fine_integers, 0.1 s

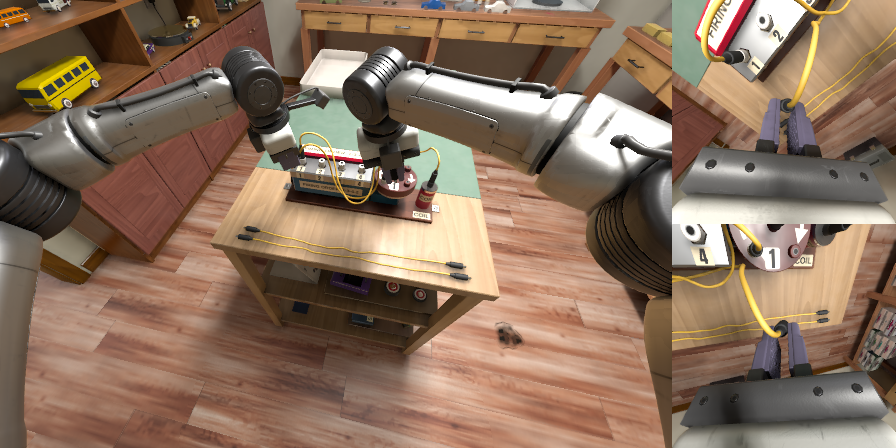R 619 -20 207, 14 -30 -94, 19 -93 32, 12. L 629 198 195, 22 -10 -97, -84 -53 -14, 12. Camera 233 15 531, 59 12 -80, 20 -98 0
61928,-2031,20689,28035,3019,1606,1246,62936,19836,19491,-26980,15179,-3792,1245

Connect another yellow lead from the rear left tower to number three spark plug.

63512,-140,21632,28747,1173,3040,2,64090,18200,20283,-27890,14523,-5504,0
